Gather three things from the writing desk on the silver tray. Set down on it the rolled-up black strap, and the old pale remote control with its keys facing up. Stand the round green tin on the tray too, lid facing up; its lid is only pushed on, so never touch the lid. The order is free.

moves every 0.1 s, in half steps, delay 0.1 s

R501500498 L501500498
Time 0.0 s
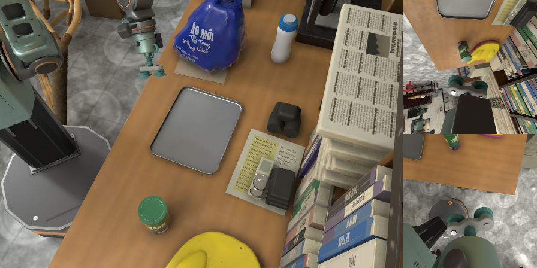C561 R369664300529596502506500400040e280608310 L464666386516577438585458468040e399594395

R500500500 L512514493498490503500e507500504
L532534485494476506500e522506496
L544548477491470506500
L549552473490466508500
L551552474492464509500
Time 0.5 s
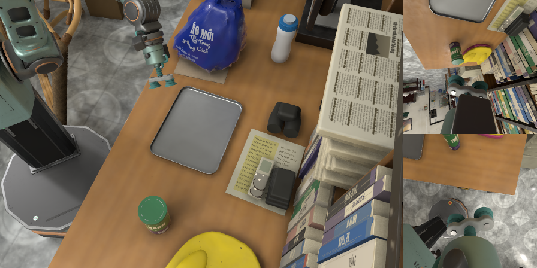C561 R369664300529596502506500400040e280608310 L473675381524574438591461489040e406596393

L547550476493464507500
L547550476491466506500
L547550476490466508500
L548552475490464508500
L548552475491464506500e532536459
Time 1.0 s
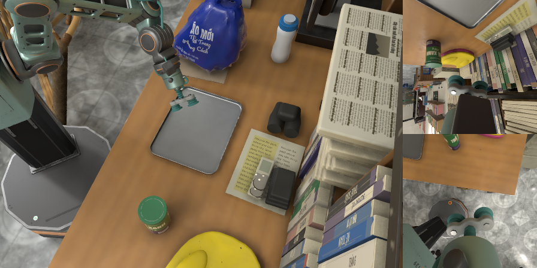C561 R369664300529596502506500400040e280608310 L486689374538572442592469523040e417604385

L547550476493466507500
L547550476492466509500e528532473
L548550475490464508500e527532475
L548550475491464506500e523538465
L548550475491466506500e522542460
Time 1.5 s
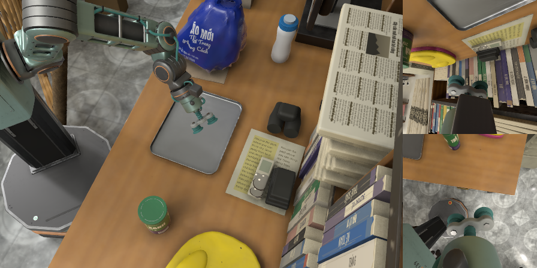C561 R369664300529596502506500400040e280608310 L500703367550570450582479553040e425614376

L548550475490466508500e521544458
L548550475490464508500e518544462
L547552476493464507500e521532483
L547554476493466507500e542504545
L548552475491466506500e571490613
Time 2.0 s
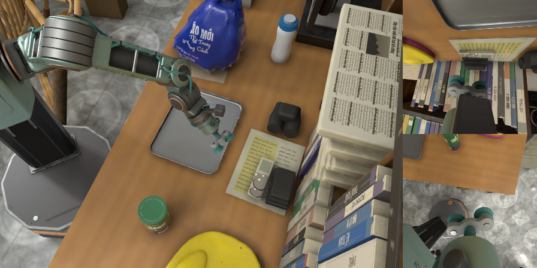C561 R369664299529596502506500400040e280608310 L513718360559571462562490578040e433622374

L548548472490466508500e589508637
L546544471490466508500e590542621
L534530477494474506500e563546578
L514512490e526524532
hold
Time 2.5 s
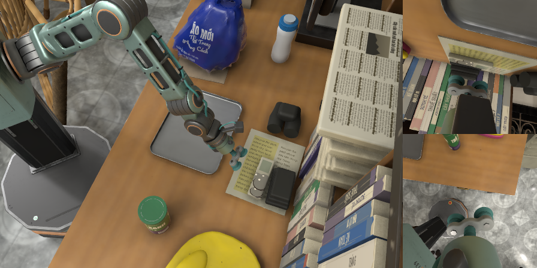C561 R369664300529596502506500400040e280608310 L524728355563572472541500591040e451628399

hold
hold
hold
hold
L502500501
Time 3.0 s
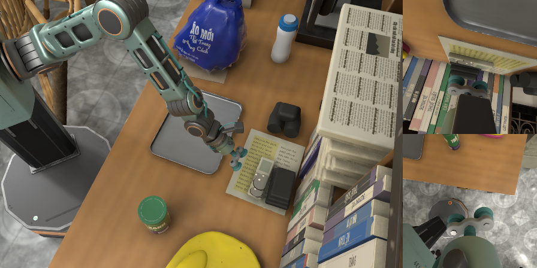C561 R369664300529596502506500400040e280608310 L523728355564572472541499591040e451628399

hold
hold
L503502499501500503500
L513510495505500513500e512516503
L525516488510500524500e523532506
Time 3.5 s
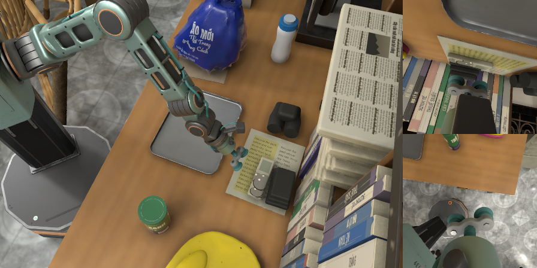C561 R369664300529596502506500400040e280608310 L525729354560575473541499591040e452630400

L533522486513500531500e528546502
L536524486515500532500e529556493
L537524484515500532500e527566477
L539522485515500534500e521576461
L538522487515498534500e516590443
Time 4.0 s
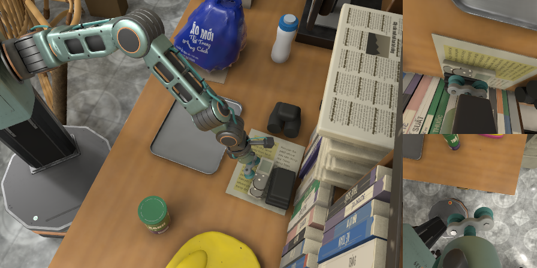C561 R369664300529596502506500400040e280608310 L535735350534593485541500591040e459647395

L537524489513498531460e510604435
L529528488509500523500e505610443
L520530492507500514500e501608455
L512530496503500507500e497578476
L507524497
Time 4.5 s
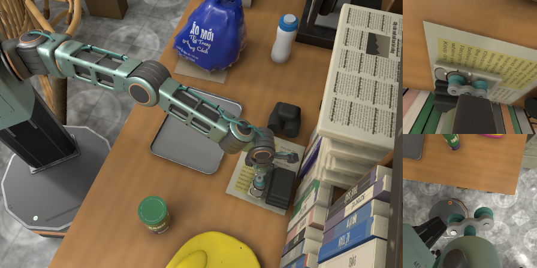C561 R369664300529596502506500400040e280608310 L541743348515599493541500591000e460674382

L504512501
L502502501
L499482502
L497462505498500496500
L491456513494500484500
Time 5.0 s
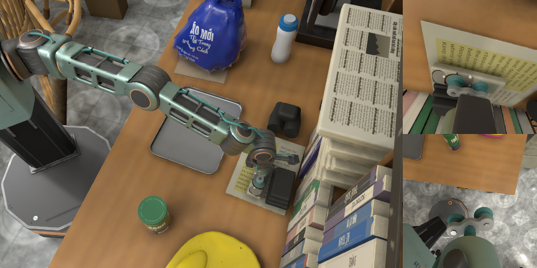C561 R369664300529596502506500400040e280608310 L541741348516598492541500591000e461670383

L485460519489500473500
L481468521487500469500
L483476522485500468500
L485482522486500467500
L485482519485500468500
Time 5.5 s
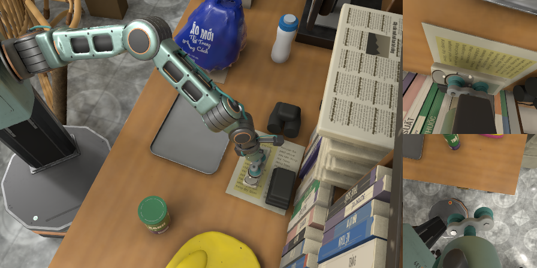C561 R369664300529596502506500400040e280608310 L537733354543589482540499591000e462648406

L486482517486500471500
L489486517490500476500
L496494509493500486500
L501500503
L502502501501500498500
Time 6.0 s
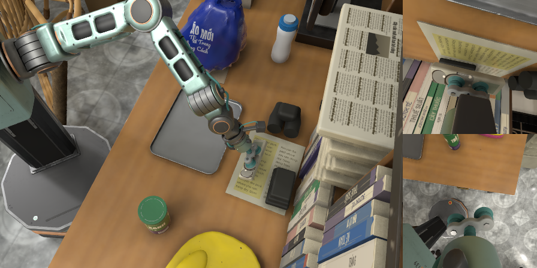C561 R369664300529596502506500400040e280608310 L534730358557578475540500592000e462646419

hold
L499500502501502498500
L490500515508512496500
L481500528519522493500
L476500532522526493500
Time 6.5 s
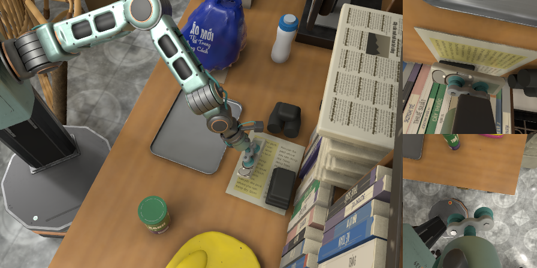C561 R369664300529596502506500400040e280608310 L532730361556579476548492587000e462644421

L475498534524526492500
L477500535524526492500
L478500533523528494500e486472510
L478500533523528494500
L477500535523526494500
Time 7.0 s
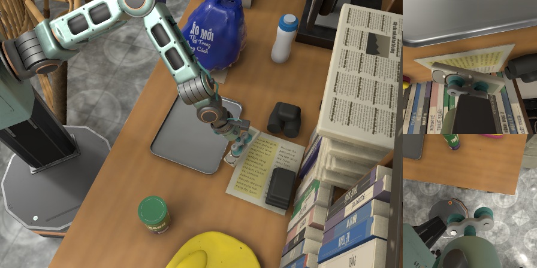C561 R369664300529596502506500400040e280608310 L525730370556581480567470568000e458637425

L475500534522526493500
L475500534522526493500
L478500533523526494500
L478500533523528494500e481468489
L477500535523528494500e476460474
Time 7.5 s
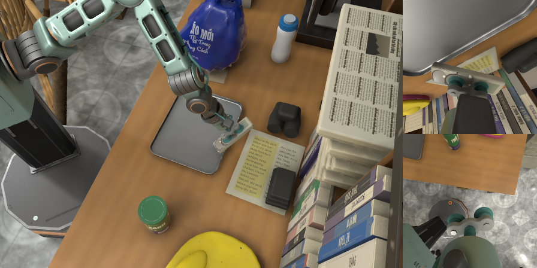C561 R369664300529596502506500400040e280608310 L518730380556581485579453540000e454629426

L475500534523526494500e475460469
L475500534522526493500e476464464
L477502535522528493500e475468462
L479502534523528494500e475472462
L478502536522526496500e476476460
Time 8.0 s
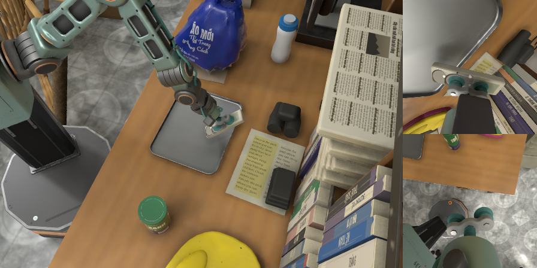C561 R368664299529596502506500400040e280608310 L511729389558581489581442507000e447620415

L480502537522526496500e478478461
L481504535522528496500e481482475
L481506535522528496500e483484489
L483510537520526499500
L485516533515524510500e484486492
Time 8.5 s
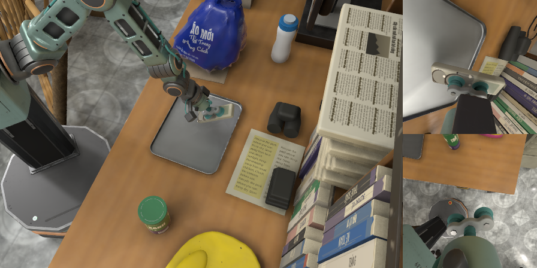C561 R368664299529596502506500400040e282608311 L504728398560580492576441474000e444617410

L491524528510520521500e485488483
L497526519503514531500e490490493
L501526510497506537500
L501526506494504537500
L498524503494504537500
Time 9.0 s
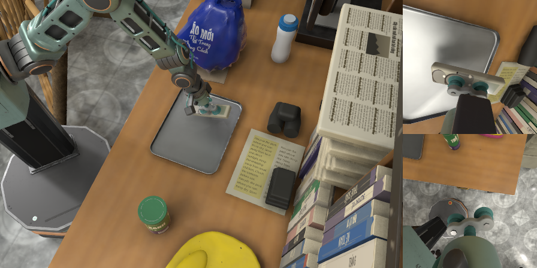C561 R369664300529596502506500400040e284608312 L502734403534593489586464463000e447620412

L495520504494504537500
L494516501494502537500
L490512501495502535500
L487508498496504531500
L490514501496502524500
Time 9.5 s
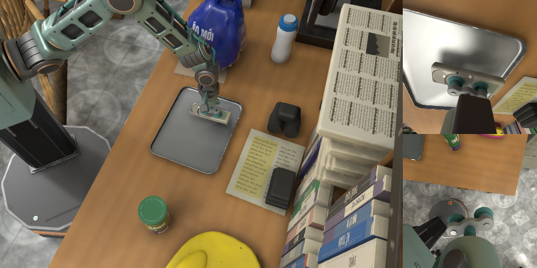C561 R369664300529596502506500400040e280608310 L501740404501599485592493461000e451626416

L498524503496500517500
L504528505498500511500
L503522502499500504530
L498510499
hold
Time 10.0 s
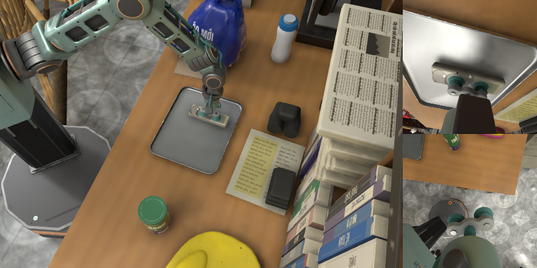C561 R368664300529596502506500400040e280608310 L500744404493599485592500461000e455631417

hold
hold
L502502501
hold
hold
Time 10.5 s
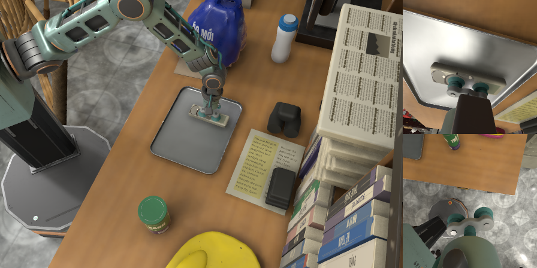C561 R369664300529596502506500400040e280608310 L501745404493598484592501461040e455631417

hold
L506474492502506494500
L513446480503514488500
L518442469506522484500
L523452462506526480500
L527468460507528478500
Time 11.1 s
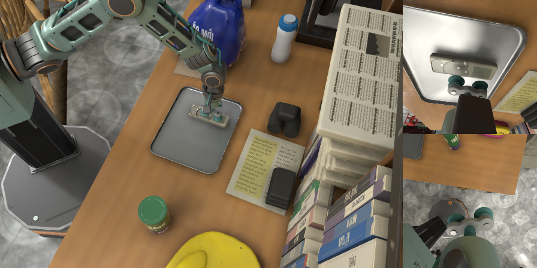C561 R369664300529596502506500400040e280608310 L504735399500599488586493450040e450624410

L527484460507528478500
L528488459507528478500
L528486459507528478500
L526486457507528478500
L525488459507528478500
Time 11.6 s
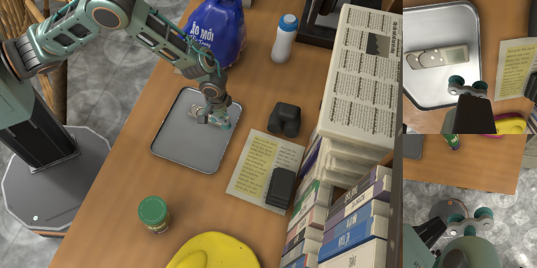C561 R369664300529596502506500400040e280608310 L511730388518598492567482428040e446623397

L527488460507528478500
L528488459507528478500
L528488459507528478500
L527486460507528478500
L527486460507528478500
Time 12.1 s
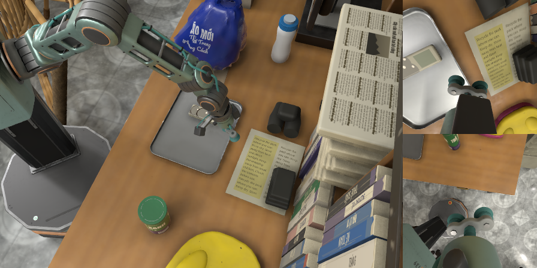C561 R369664300529596502506500400040e280608310 L519727376536593492541477412040e443624386

L527488460507528478500
L525488459507528478500
L526486457506528477500
L528488459506528477500
L527488460506528480500e494518469
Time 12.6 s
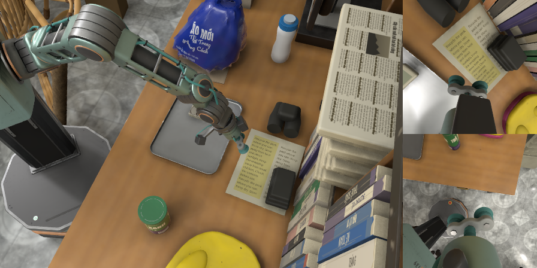C561 R369664300529596502506500400040e280608310 L526723364552585487510478403040e441627378

L527488460506528480500e494518469
L527486460507528478500e497516476
L527486460507528478500
L527488460507528478500
L528486459506528477500
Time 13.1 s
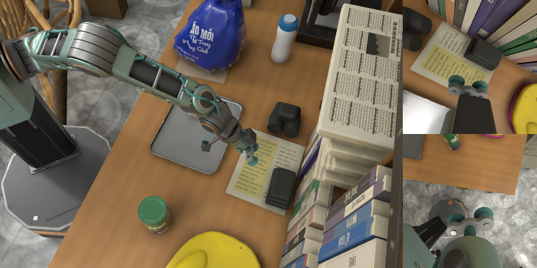C561 R369664300529596502506500400040e280608310 L534720353562575477480487403040e440632372

L526488462506526480500
L516492477503516488500
hold
hold
hold
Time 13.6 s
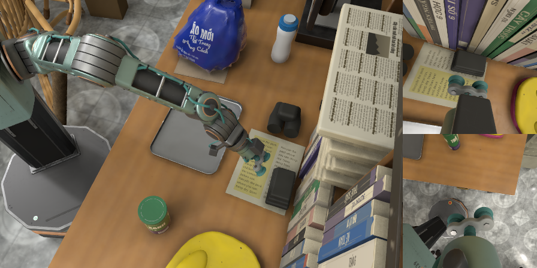C561 R369664300529596502506500400040e280608310 L538718346567568470465493407040e441635370

hold
hold
hold
L498498499
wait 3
L521512490505500511500
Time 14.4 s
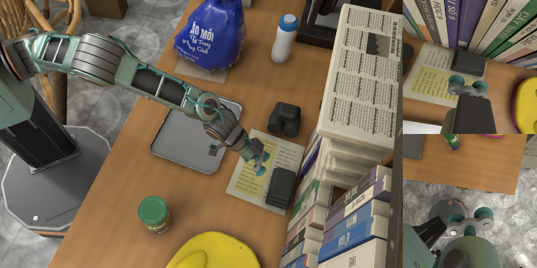C561 R369664300529596502506500400040e280608310 L538718346567568470465493407040e441635370

L545526480510500521500
L559536473513500528500
L563540468512500529460
L556536475510500524500
L541532482508502517500
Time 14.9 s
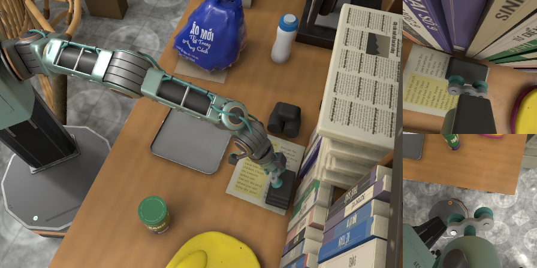C561 R369664300529596502506500400040e280608310 L552727339549585478467495406040e456659377

L526528491503500509500e533598534
L514526497
L499520502502500504500
L485512504505502511500
L476508510506500516500
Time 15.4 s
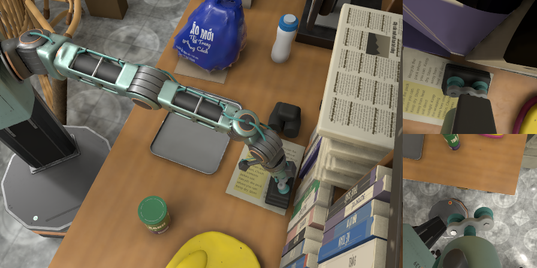C561 R369664300529596502506500400040e280608310 L554733338541589482467496406000e461675382

L471506514508500520500
L468506515510500521500
L467506514510500521500
L468506512510500521500
L469506513508500520500
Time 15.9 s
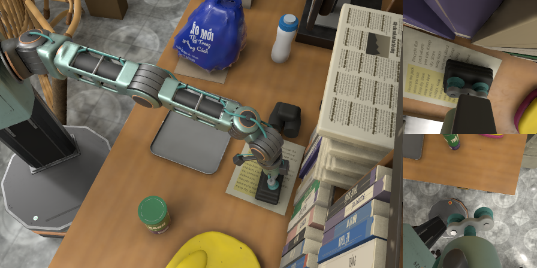C561 R369664300529596502506500400040e280608310 L546734342524597490468498405000e461675383

L477504509505500513500
hold
L494484501
L493464500499502497500
L484458502495502489500
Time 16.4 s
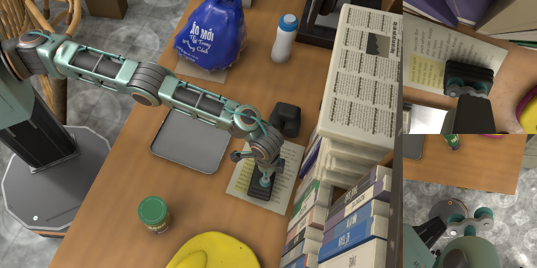C561 R369664300529596502506500400040e280608310 L542731344518598492467498406000e460668382

L481462511490500479500
L478466519486498471500
L478472519485498468500e442408461
L478478519486500467500
L479480517486500467500
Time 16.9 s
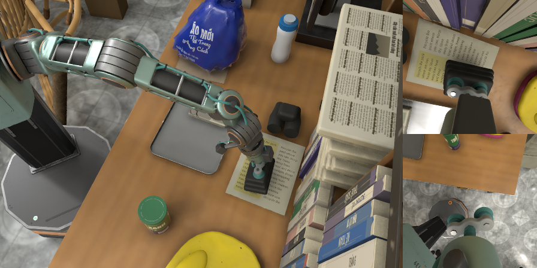C561 R369664300529596502506500400040e280608310 L537723347542589481466496406000e447641374

L480482515488500471500
L481484514490500476500
L489490509492500483500
hold
hold
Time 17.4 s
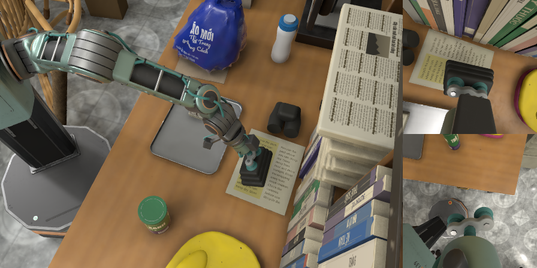C561 R369664300529596502506500400040e280608310 L533719351557578474466495406000e440633371

L501502498498500499500
hold
L491498506
L466498525502500497500
L439498544505502496500
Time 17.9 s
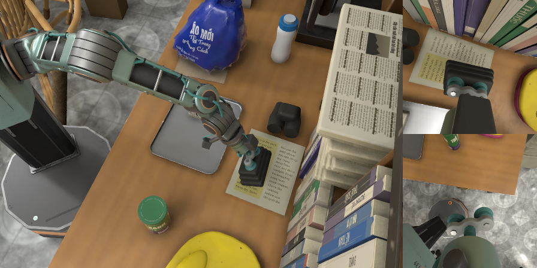C561 R369664300529596502506500400040e280608310 L530719353558578475466495406000e438631371

L423498554507504497500
L415498558506504499500
L413500562507502500500
L420506557508502506500
L438516545510504517500
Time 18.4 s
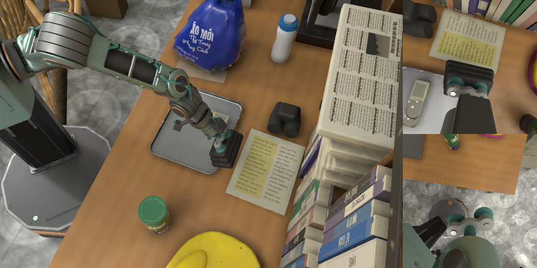C561 R369664300529596502506500400040e280608310 L507720368556580479463501407000e427620371

L455526530513504528500
L475532519511502534500
L491534510510500536500
L494532506509500533500
L494528506509500530500
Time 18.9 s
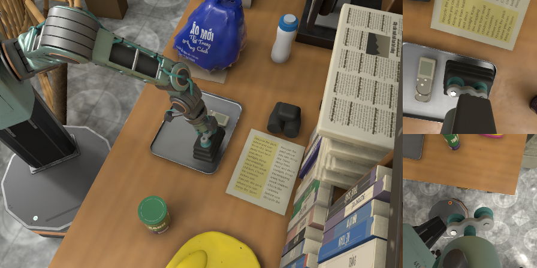C561 R369664300529596502506500400040e280608310 L500728374529595488461500408000e432622374

L495526504507502522500
L496524502504502512500e519522496
L499522502e514520493
L500520500499500502530
hold
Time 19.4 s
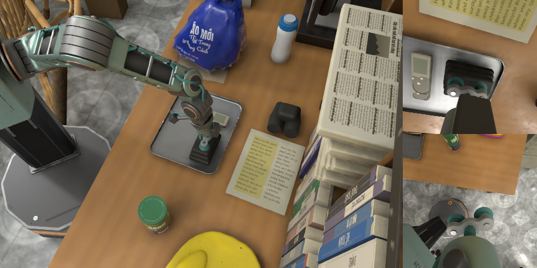C561 R369664300529596502506500400040e280608310 L500735374516598491461499408000e438627374

L500506500
hold
hold
hold
hold
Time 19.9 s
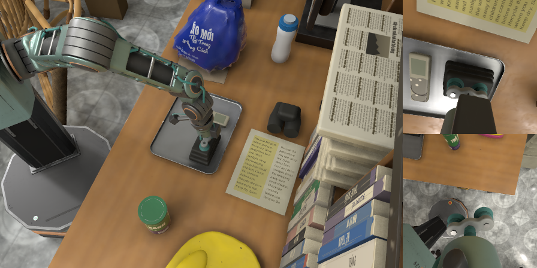C561 R369664300529596502506500400040e280608310 L499735374516598491461498408040e438627374

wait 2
R500496500 L500498500
R500488500e500490500 L499490502e498490499
R500480500e500480500 L500480500e498480499
R500472500e500470500 L500470500e500470500
R500462500e500462500 L500462500e500462500
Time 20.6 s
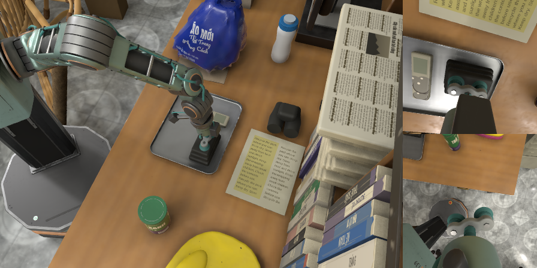C561 R369661300529596502506500400040e280604310 L499732374517598491461498408040e438623374

R499454502e501456503 L500452500e497454501
R499450502e499456504 L500448500e496452502
R500452500e501458503 L499452502e497456501
R500458500e502460501 L500458500e498460499
R500464500e500462500 L500464500e501462498
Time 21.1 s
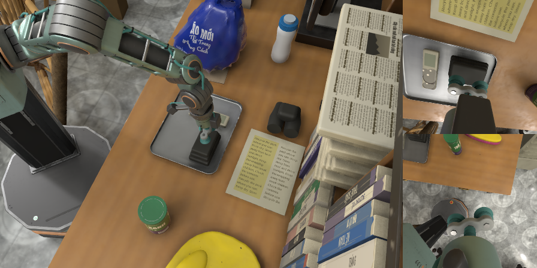C561 R369648300529596502506500400040e280592311 L499719374517598491461498408040e437611374

R500462500e500462500 L500464500e500462500
R500462500e500462500 L500464500e500462500
R500460500e500460500 L500460500e500460500
R498460499e499460497 L500460500e500460500
R498460499e498460499 L500458500e500458500
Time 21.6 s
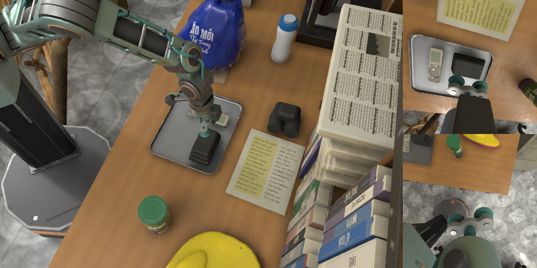C561 R369637300529596502506500400040e280581311 L500708374517598491461498408040e437600374

R500462500e500460500 L500460500e500460500
R499458502e500460500 L500460500e500460500
R499460502e500460500 L499462502e500460500
R500460500e500460500 L499460502e500460500
R500460500e500460500 L500458500e498460499
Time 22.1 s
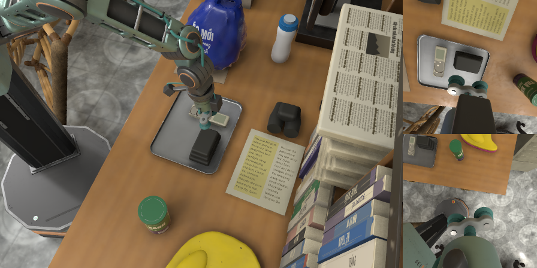C561 R369626300529596502506500400040e280570311 L499697374517598491461498408040e437589374

R500460500e500460500 L498458499e498460499
R500460500e500460500 L498462499e500460500
R500460500e500460500 L500460500e500460500
R500460500e500460500 L500460500e500460500
R500460500e500460500 L500460500e500460500
